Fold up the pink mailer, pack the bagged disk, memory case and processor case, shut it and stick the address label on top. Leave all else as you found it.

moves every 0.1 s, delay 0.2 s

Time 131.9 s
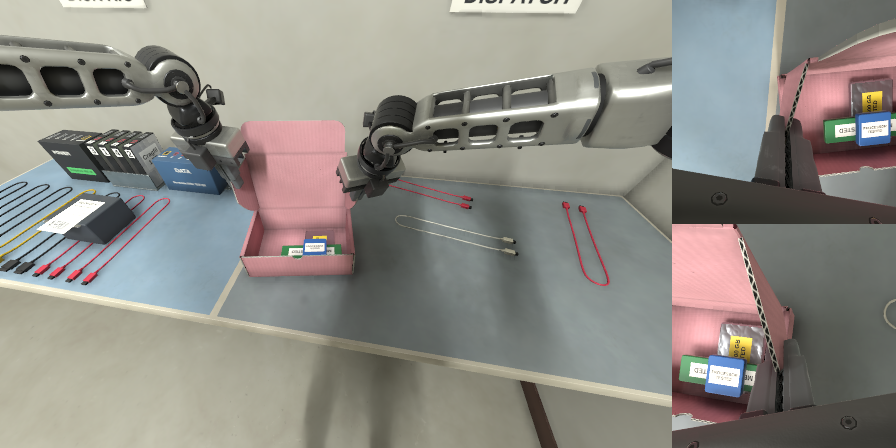C545 R508583353488588547597501524003e578514301 L448575352504596527599500486002e399507284 E500545

R495513490522516502500 L505514482522484499500e488506492
R499516489525508502500 L502518481525492499500e482519492
R501516491525503501500 L500519483525498500500e484525495
R501514493521500500500 L499517486521500501500e488528498
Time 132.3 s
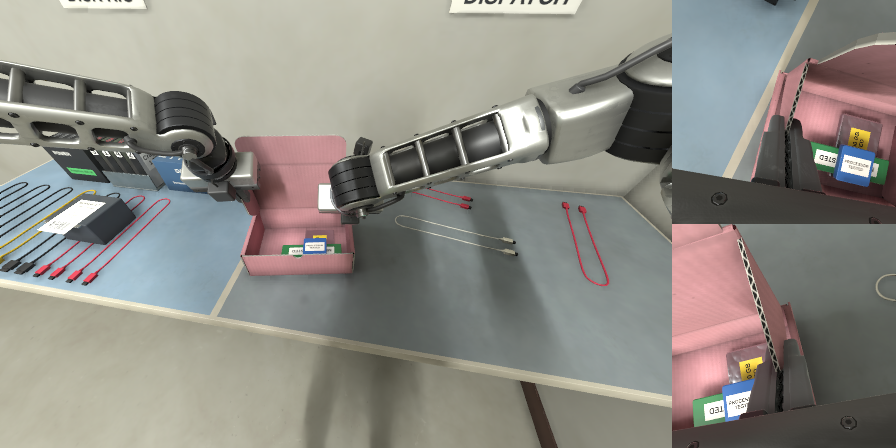C545 R505588349499569573600502499003e569517304 L451580345495583556599499511002e395508281 E500545

R501510495516500500500 L499513490515500501500e490527499
R501506497510500500500 L499508494509500500500
R500503499505500500500 L499505497505500500500
hold
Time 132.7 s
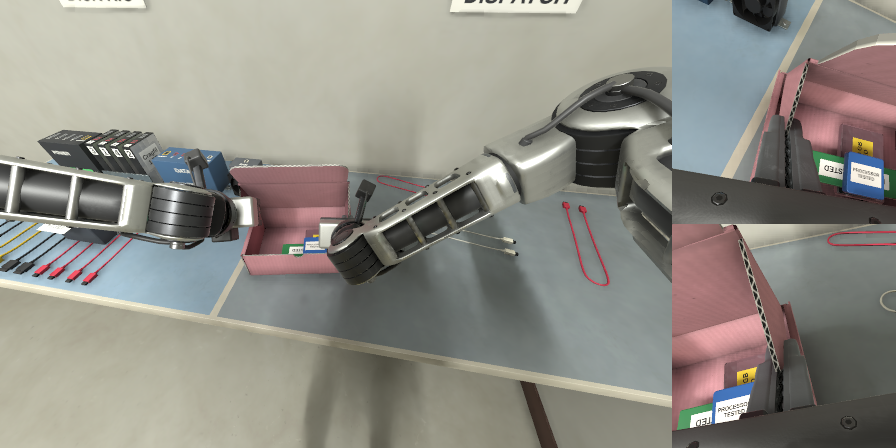C545 R505593346498549587600503501003e565524306 L451585340495567574600497509002e391518281 E500545

R500500500501501501500
hold
hold
L499501500500499500524
hold
